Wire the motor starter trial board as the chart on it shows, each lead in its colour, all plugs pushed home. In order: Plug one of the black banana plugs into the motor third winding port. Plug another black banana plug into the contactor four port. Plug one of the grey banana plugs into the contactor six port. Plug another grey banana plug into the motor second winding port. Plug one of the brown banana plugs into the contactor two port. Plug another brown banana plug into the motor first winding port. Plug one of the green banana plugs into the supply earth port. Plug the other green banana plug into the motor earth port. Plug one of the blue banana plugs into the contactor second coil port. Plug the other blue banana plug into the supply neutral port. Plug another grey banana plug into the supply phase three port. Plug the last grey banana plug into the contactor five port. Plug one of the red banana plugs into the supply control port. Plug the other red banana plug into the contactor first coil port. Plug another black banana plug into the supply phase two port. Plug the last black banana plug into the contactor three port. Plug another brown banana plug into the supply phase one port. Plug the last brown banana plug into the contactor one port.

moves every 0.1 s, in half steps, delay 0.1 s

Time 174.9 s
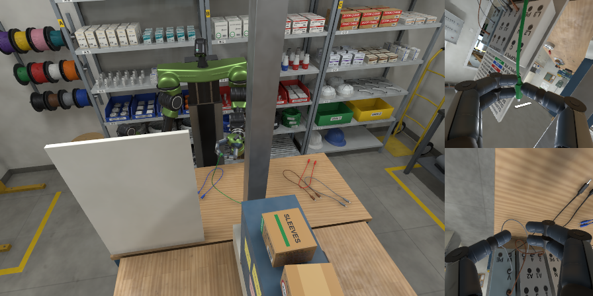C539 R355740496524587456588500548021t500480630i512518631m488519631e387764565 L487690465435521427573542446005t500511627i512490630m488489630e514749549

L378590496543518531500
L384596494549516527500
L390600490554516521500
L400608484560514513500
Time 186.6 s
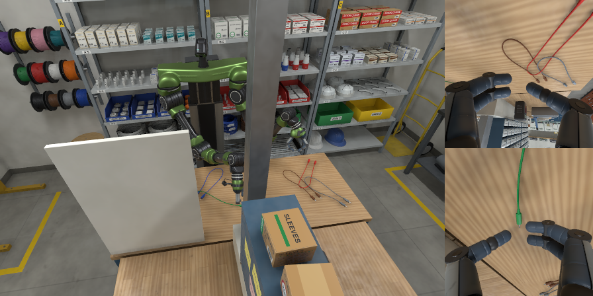C539 R515761461512599500517498599021t500480630i512518631m488519631e458739539 L603741533490586451598500480021t500520630i512481631m488481630e552765590

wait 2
R498512502
R500530502500502500500
R502552502500504500500
R504564502500506500500
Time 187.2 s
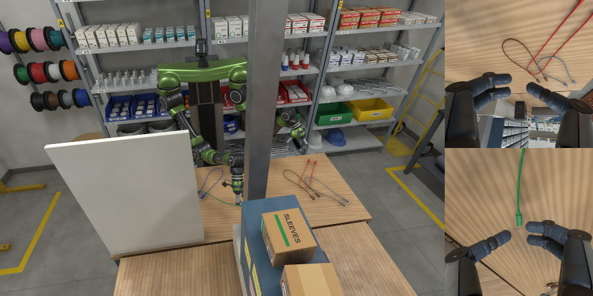C539 R515764461512599500517498598021t500480630i512518631m488519631e458739540 L603741533490586451598500480021t500520630i512481631m488481630e552765590

R502564502
R500556502
R498542502
R498532502
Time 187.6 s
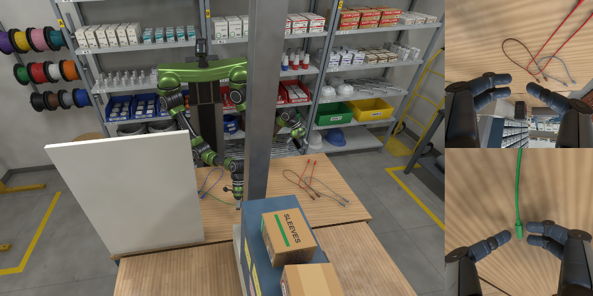C539 R515775461512599500520498598021t500480630i512518631m488519631e457742541 L603741533490586451598500480021t500520630i512481631m488481630e552765590

R498524502
R498516502
R498510502500502500500
hold
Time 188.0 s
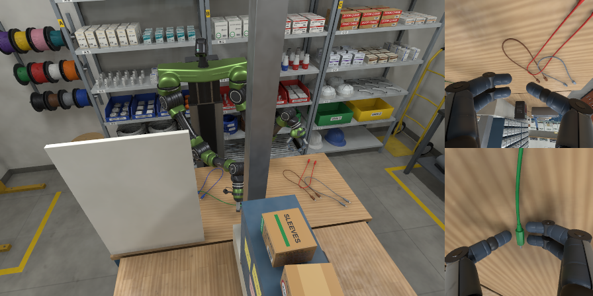C539 R515778461512599499520499598021t500481629i512518631m488519631e457742542 L603741534490586451598500480021t500520630i512481631m488481630e552765590

hold
Ri500501500
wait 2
R498510504t500504501i500496500m500495500
hold
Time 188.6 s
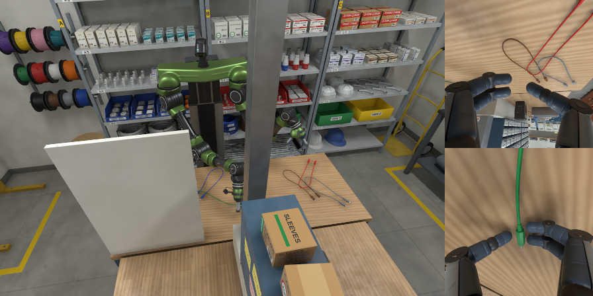C539 R516778461512599498521499598020t500481628i512518630m488519631e457742542 L603741533490586451598500480021t500520630i512481631m488481630e552765590

Ri500496501m500495500
Rt500503501i500496501m500495500
Rt500503501i500496501m500495500
Rt500503501i500496501m500495500
